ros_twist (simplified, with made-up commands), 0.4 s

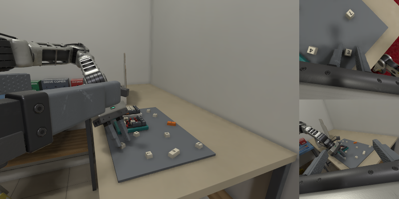R 374 -127 265, 44 89 -7, 90 -45 0, 110. L 412 156 32, 40 -36 -84, -68 -74 0, 30. Camera 449 -287 299, 10 95 -28, 99 -10 2

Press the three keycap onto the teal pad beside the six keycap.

right_twist: {linear: {x: 0.000, y: 0.000, z: 0.000}, angular: {x: 0.00, y: 0.00, z: 0.00}}
right_gripper: {position: 0.110}
left_twist: {linear: {x: 0.000, y: -0.001, z: 0.001}, angular: {x: 0.00, y: 0.00, z: 0.00}}
left_gripper: {position: 0.012}
